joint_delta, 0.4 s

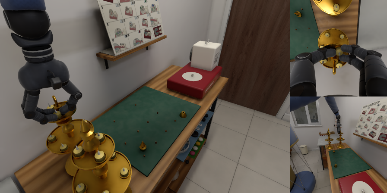R joints 115 15 -114 88 -68 21 89, 851 38 1068, 8 8 -99, 25 96 10, 9, tips 0 -18 159, 15 15 160, -15 13 159. Torso joints 685. Base. Camera 421 186 1373, 47 -67 -57, -84 -55 -5

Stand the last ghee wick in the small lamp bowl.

R500500500499500500499498t500500500i500499499m500499499 B500500500
